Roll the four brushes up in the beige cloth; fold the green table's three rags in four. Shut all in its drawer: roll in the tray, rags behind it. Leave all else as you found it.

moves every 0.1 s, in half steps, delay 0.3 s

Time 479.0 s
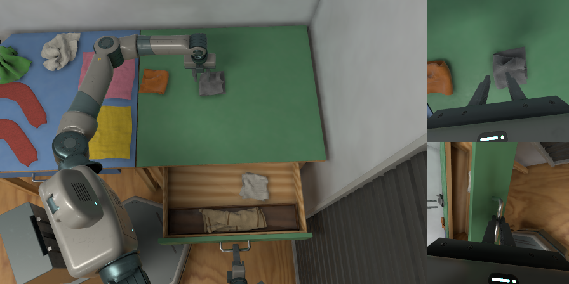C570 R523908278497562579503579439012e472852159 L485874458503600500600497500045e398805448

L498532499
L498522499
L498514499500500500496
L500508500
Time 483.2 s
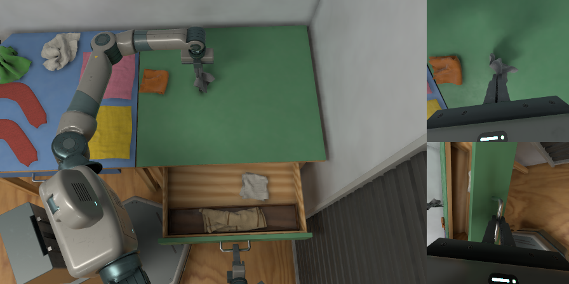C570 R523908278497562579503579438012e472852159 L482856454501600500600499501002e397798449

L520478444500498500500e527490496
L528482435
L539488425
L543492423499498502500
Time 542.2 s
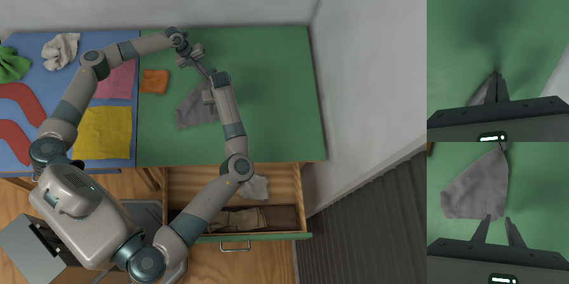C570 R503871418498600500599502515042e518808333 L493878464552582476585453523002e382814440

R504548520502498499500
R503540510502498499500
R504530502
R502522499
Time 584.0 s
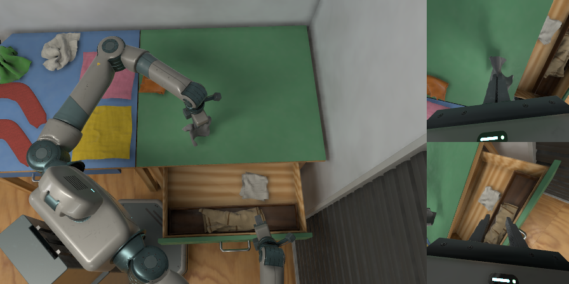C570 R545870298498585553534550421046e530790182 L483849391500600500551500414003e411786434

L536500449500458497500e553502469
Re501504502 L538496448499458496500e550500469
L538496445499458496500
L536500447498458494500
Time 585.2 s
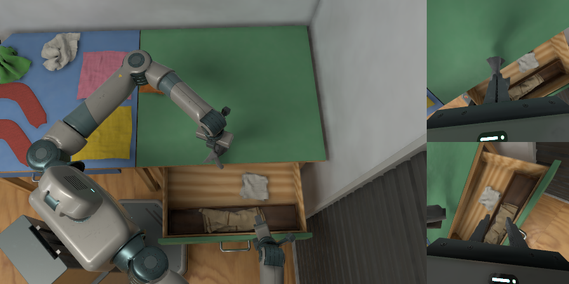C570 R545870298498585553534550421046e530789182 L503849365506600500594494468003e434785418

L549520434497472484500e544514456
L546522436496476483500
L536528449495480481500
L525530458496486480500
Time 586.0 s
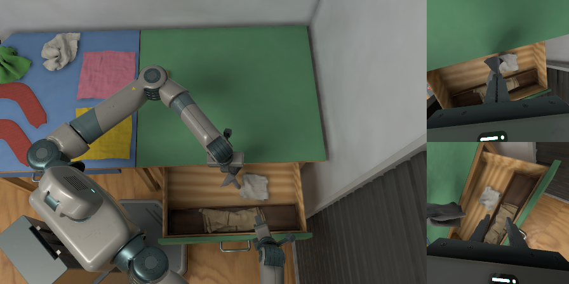C570 R545870298498585553534550421046e530789182 L518856345524597501597476497003e445791408

L498556494500500482500
L499558496500498482500e485546510
L497560497500498482500
L497556497500500482500
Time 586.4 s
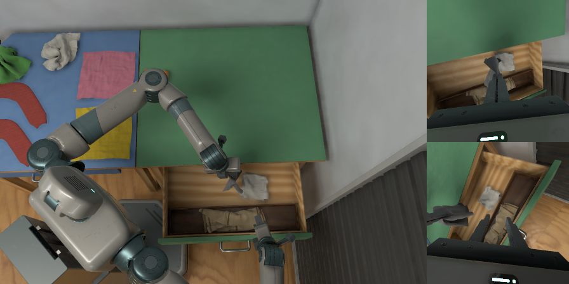C570 R545870298498585553534550421046e530789182 L519865343534594501594466498003e443798409

L495554497500500482500
L492550499500500482500
L487548500499500480500e470570507
L483546498500500482500e461588506
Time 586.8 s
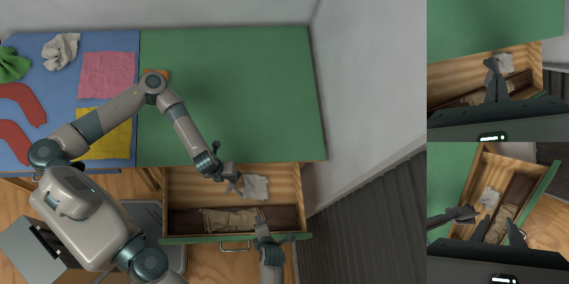C570 R545870298498585553534550421046e530790182 L519874343542591502591458498003e440806411

L480542498500500482500e456598503
L476540499500500484500e452602498
L469538500501500489500e448600496
L460536499501500492500e445596493
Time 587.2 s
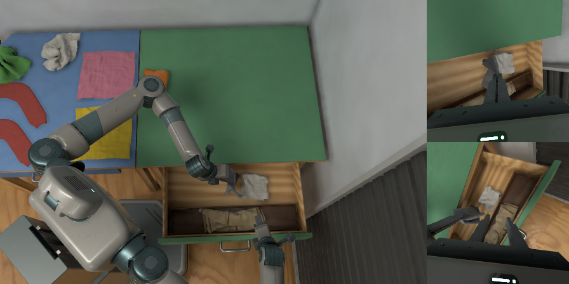C570 R545870298498585553534550421046e530789182 L517882343551586502586449498003e434819412

L449532498e437602490
L439530499501498494500e434590492
L433528498501498494500
L432528499
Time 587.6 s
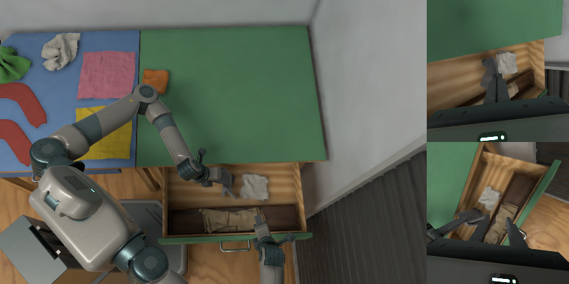C570 R545870298498585553534550421046e530789182 L511889342557582502582443497003e425835412

L432528496e444548502
L433526498e442554496
L435524497500500503500e446548495
L436522498
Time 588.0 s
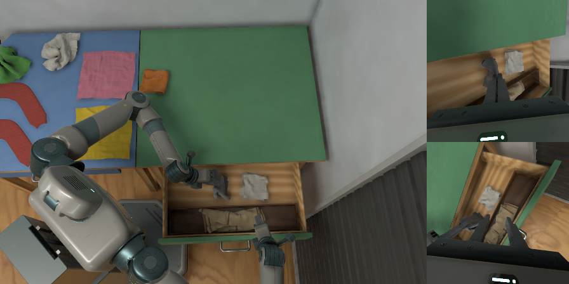C570 R545870298498585553534550421046e530789182 L501894342559581503581441498003e414846412

L439522499499500506500
L442522499499500506500
L443522497501500507500
L446522498501500507500
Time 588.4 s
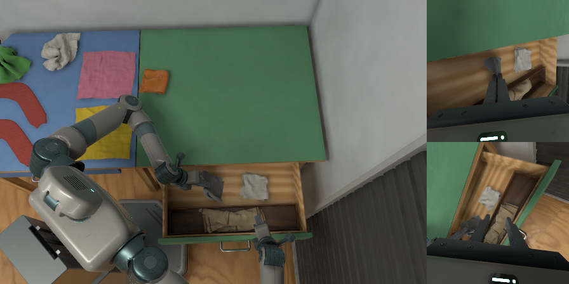C570 R545870298498585553534550421046e530789182 L490899342558582502582443498003e406853411

L448524496499500508500
L452522498500500510500e483504504
L455522499499500511500e485502504
L456522497499500511500e488502505
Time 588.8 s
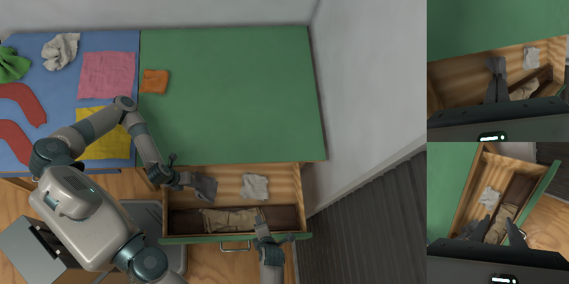C570 R545870298498585553534550421046e530790182 L482902341555584502584446498003e400856412

L457524499499500511500
L459524498499500511500
L462522498500500513500
L467520498500500513500
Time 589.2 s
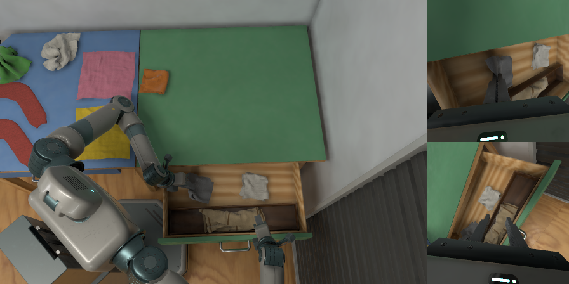C570 R545870298498585553534550421046e530790182 L475906341549587502587451498003e398856412

L476514499
hold
hold
hold
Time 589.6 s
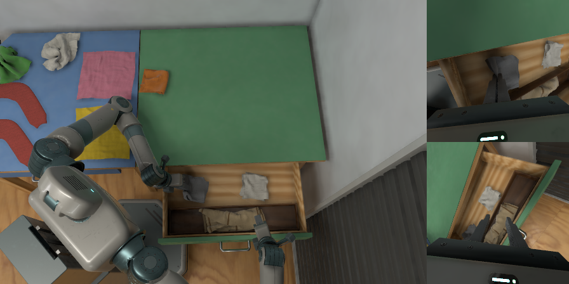C570 R545870298498585553534550421046e530790182 L468910341543590502590457498003e396858412

hold
hold
L497498500500500500510
L500498500500500500507
L500498500500500500504
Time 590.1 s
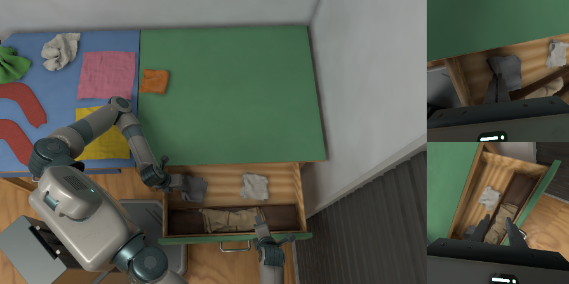C570 R545870298498585553534550421046e530790182 L468910341542591502591458498003e396858412

hold
L502498499500500500507
L504498499
L507498499499500498507
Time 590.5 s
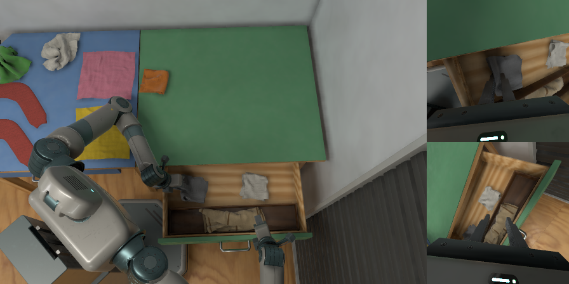C570 R545870298498585553534550421046e530790182 L468910341542591502591458498017e396858412

L507496499
L507494499
L503490500500500500500
L497486500501500502500
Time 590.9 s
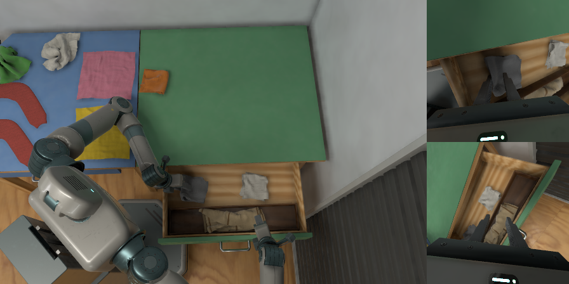C570 R545870298498585553534550421046e530790182 L469910341542591501591458498031e397858412

L490482500501500504500e514488504
L484478500499500506500e515486506
L482476500499500506500e514484507
L480474498501500507500
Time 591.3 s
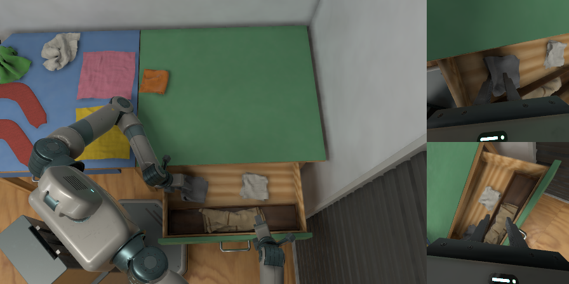C570 R545870298498585553534550421046e530790182 L469909341541591502591459498031e398857412

L480472498501500507500
L480470498501500507500
L479470499499500508500
L479468499
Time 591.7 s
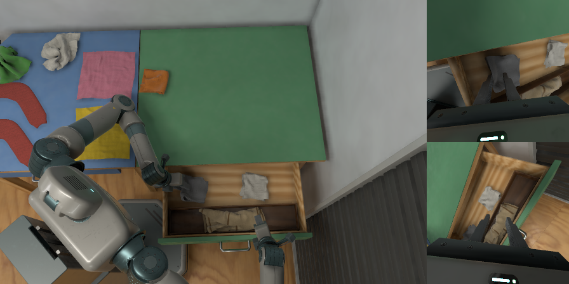C570 R545870298498585553534550421046e530789182 L466904341537593502593463498031e401855413

L482468500499500508500
L484466500499500508516
L493462501499500511500e532474504
L497458503499500511522
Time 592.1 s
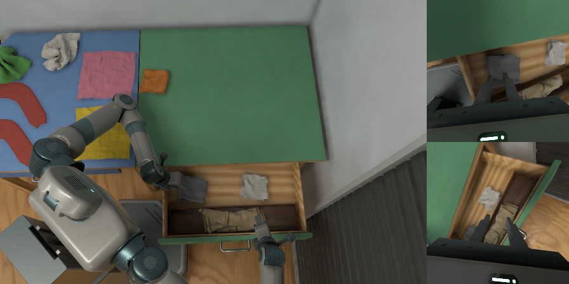C570 R545870298498585553534550421046e530789182 L463900341534594501594466498031e402853413

L504454507500500513500
L505450512500500516514
L511446517500500518500
L514442520499500521515
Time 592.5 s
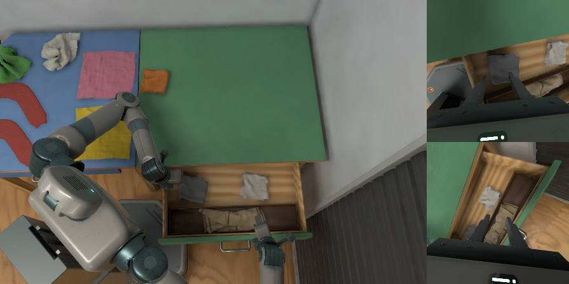C570 R545870298498585553534550421046e530789182 L463893341528596501596472498061e408849414

L518438522499500521500e555424517
L523436522499500524500e561394527
L521448519500500518500e552400525
L512468511e528436515
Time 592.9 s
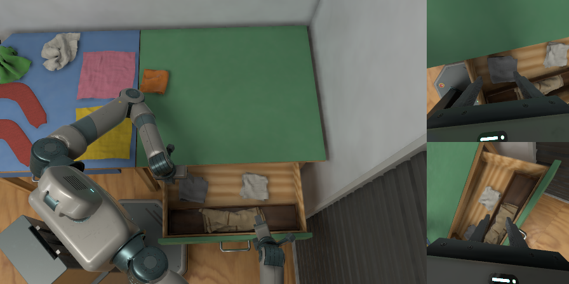C570 R545870298498585553534550421046e530789182 L465884344517599501599483498090e415841415

hold
hold
hold
hold
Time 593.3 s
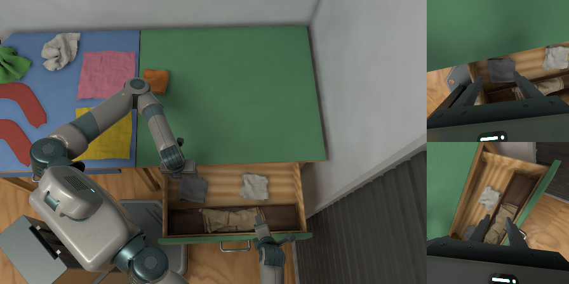C570 R545870298498585553534550421046e530789182 L468877346508600500600492499090e422828418

hold
hold
hold
L498500501
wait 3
R501504523497504503493 L493472519501500504497e500468516
R506508545495506504500 L487444537499500508493e497424534
R508514563494510505500 L483426558499500511500e487404547
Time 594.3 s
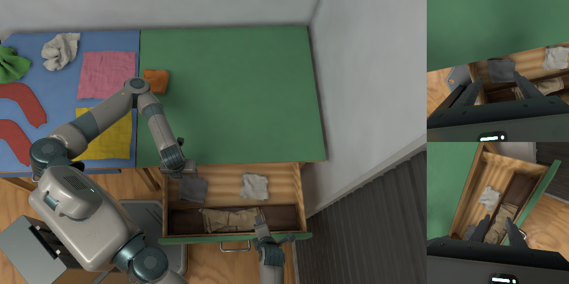C570 R545870298498585553534550421046e530789182 L469878346509600500600491499090e422828418

R508516569492510506493 L481426568499502511497e474398553
R506518567491510505500 L479436572499502511500e463422546
R507518565491510505493 L478446578e450440544
R505520563493510504500 L476460584e435460544
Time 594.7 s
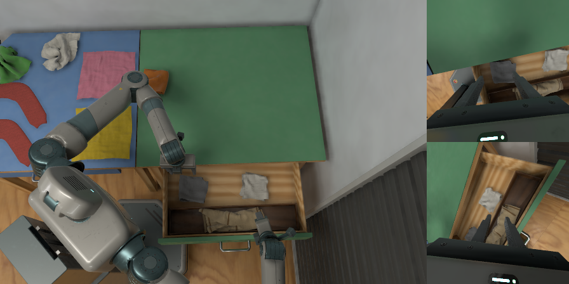C570 R546872305498586551530549418032e536794191 L467870353504600500600496499080e420815425

R505522563493510504493 L474470594501502502496
R505522563494508502500 L472478601
R505524563494508502493 L471480610500504500500
R505526563494508502500 L469482616500504500500
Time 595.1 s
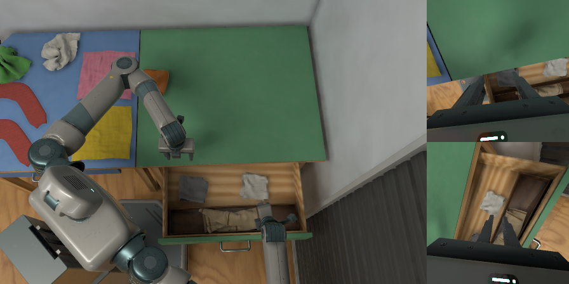C570 R547876316497589546524546414018e544799203 L464861366500600500600500498076e410806433

R504528561494508502496e528522578 L469484622500504500496
R503528557494508502500 L468488625
R502528553494508502497 L468490625500504500500
R501528546494508502500 L468492625
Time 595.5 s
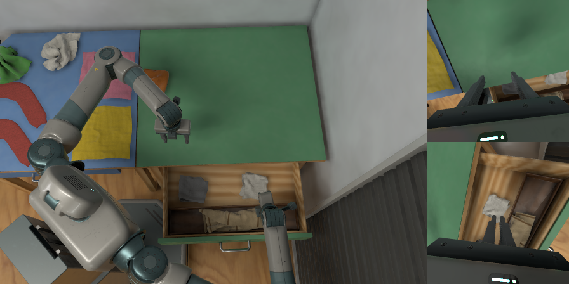C570 R549880326498590543519543412005e548803215 L459858384500600500600500495072e393803439

R501532538494506502500 L468494625503504500495
R500534531494506502500 L467496626503504500500
R500536526496506501500 L467498626503504500496
R499538521496506501500 L467500629e434488505
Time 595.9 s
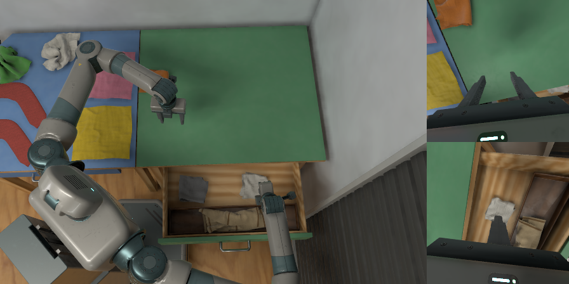C570 R549886336498592540514539409000e551806226 L454857408500600499600500493067e377801443

R500540518496506501500 L466504632502502499497e440488503
R500542516496506501500 L467506629502502499500
R499542514496504501500 L467508623502504499497
R499538514496504501500 L471508609
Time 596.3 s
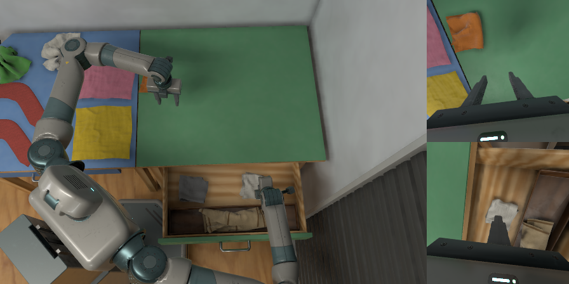C570 R550892340498593537511537408000e552810232 L449857426500600499600500491060e365799444

R499536511 L474510597
R499532511 L478514580501502502500
R499530508 L480520566503504503500
R498524510 L484528552
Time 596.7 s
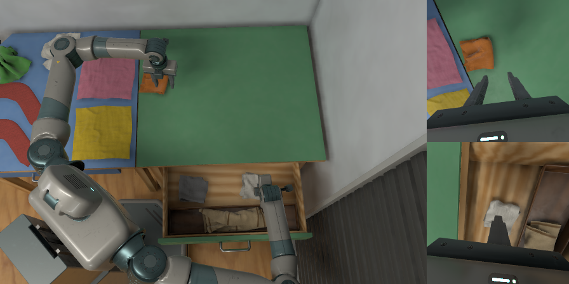C570 R550900343498594535508535406000e552814237 L444858449500600499599500490057e359799444

R496522508 L486532540501504504500
R498514504 L490526526501502504500
hold
R500500500
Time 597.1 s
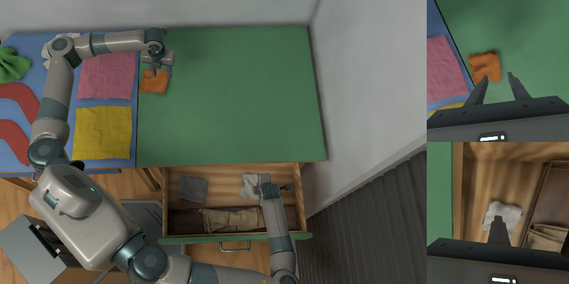C570 R550904344498594534508534406000e552816239 L441862458499600500599501488057e358800444

hold
hold
hold
hold
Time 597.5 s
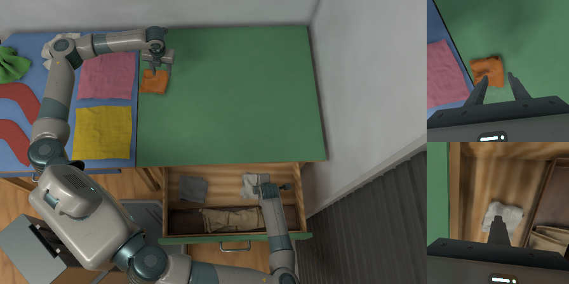C570 R550906345498594534508534406000e552817240 L441865461497600500599503487057e359801444

L500496497
R500498497
hold
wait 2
R500510503
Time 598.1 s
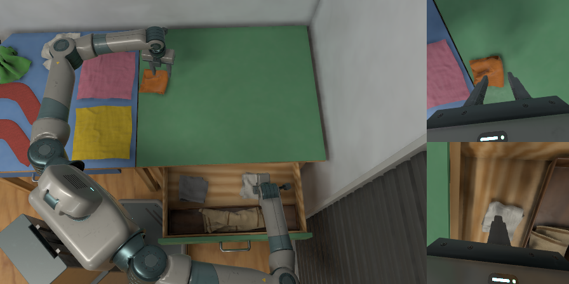C570 R550905345498594534508534406000e552817240 L441865460497600500599503487057e359801444

R502520506
R501528507
R501528507
R500524503
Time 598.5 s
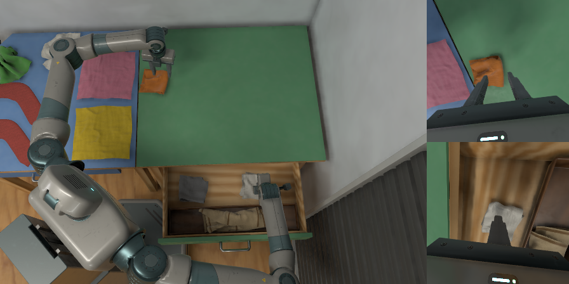C570 R550907345498594534508534406000e552818240 L441865460497600500599503487057e359801444

R498520501
R500516500
R500512500
hold
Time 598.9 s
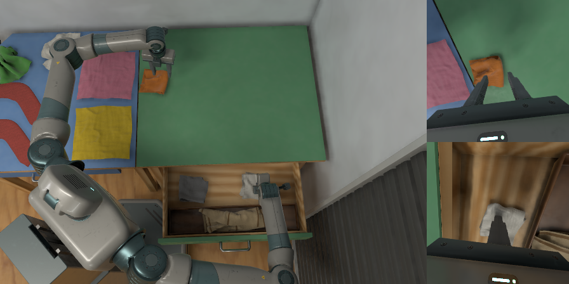C570 R550911346498594534508534406000e551820242 L441865460497600500599503487057e359801444

hold
hold
R500502500
R504504499
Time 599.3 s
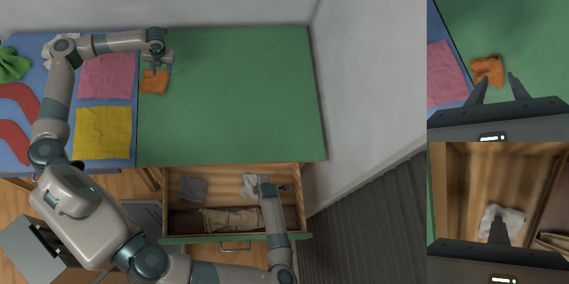C570 R550913346498594534508534406000e551821242 L441865460497600500599503487057e359801444

R508504501e503496510
R513504500
R518504500
R523504499
R524502498 L500498497
R527502498
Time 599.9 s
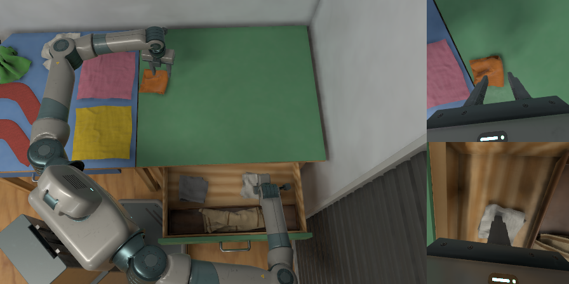C570 R552913346498594535508535407000e551820243 L441865460497600500599503487057e359801444

R533502499
R537502501
R540502501
R543502501
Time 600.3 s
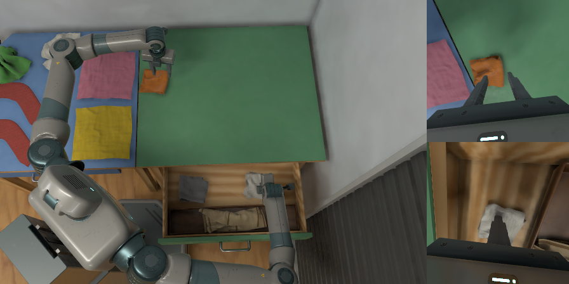C570 R557913347498594535508535406000e551820244 L441865460497600500599503487057e359801444

R547502500
R552502501
R555502501
R555502501
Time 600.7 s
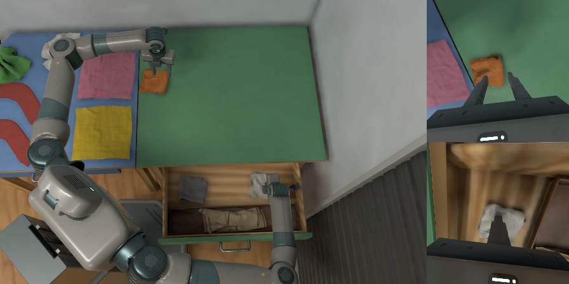C570 R562913347498594534508535406000e552820245 L441865460497600500599503487057e359801444

R540502501
R523502499
hold
hold
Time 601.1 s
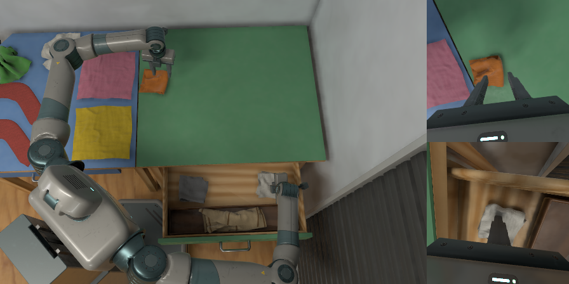C570 R571913347498594535508535406000e552820247 L441865460497600500599503487057e359801444

hold
R502490496 L499520498
R501476494 L499542496500502500500e503516497
R501462489 L499558496e503518497
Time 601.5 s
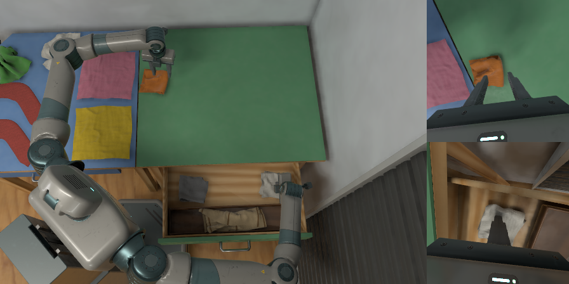C570 R573913348498594535508535406000e552820247 L441865460497600500599503487057e359801444

R497448487500500500508 L498558494e506518498
R496436480 L499550496502502499500e505524496
R496424477503500500507 L499542496e505522496
R493414470506500501500 L500536497
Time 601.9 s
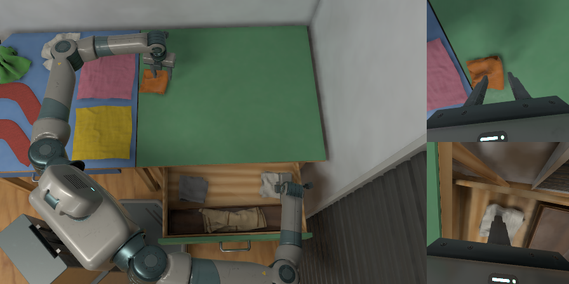C570 R573909346498594534508534406006e552817245 L441873460497600500599503486057e359803443

R489410462507500499507 L499530498
R486410455508500501500 L499526498
R484416449510500500506 L499522498
R479428440511500501500 L499516498
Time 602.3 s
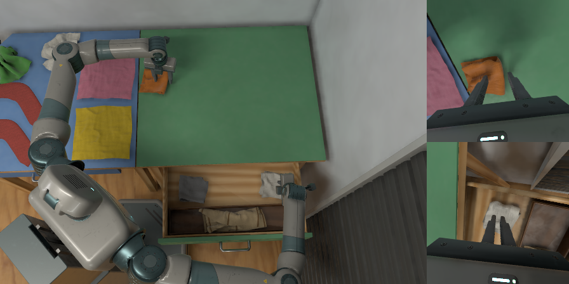C570 R572894341499593537507537407020e553811237 L441880460497600500599503485057e359807443

R475440432511498501507e483464413 L499512498500500500493
R468448420511498501500 L497506500
R460454408511498501506 L493504501
R454460400511500501500 L492504499500500500495
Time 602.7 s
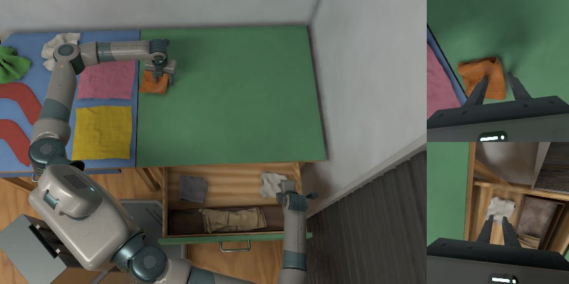C570 R569883333499591542507542410033e551805223 L441883459497600500599503486057e359808442

R452464395513500503506 L490504500
R451472397513500503500 L490504500500500500493
R453480399513500503500 L488504502
R456488406513500503500 L490504500500500500493
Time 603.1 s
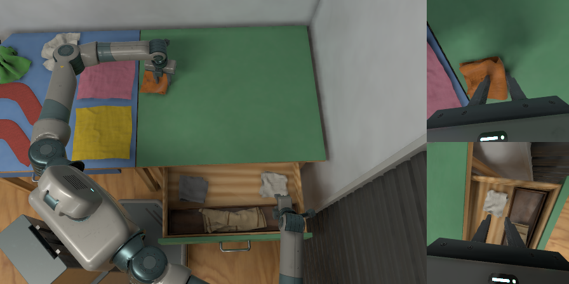C570 R563876317499588548508548413045e544799203 L440883460497600501599503486045e359808442

R459496409514500501500 L488504502
R463500414514500501500 L490506500500500500495
R464504416515500503500 L487506500
R465508417515502503500 L487506500500500500493
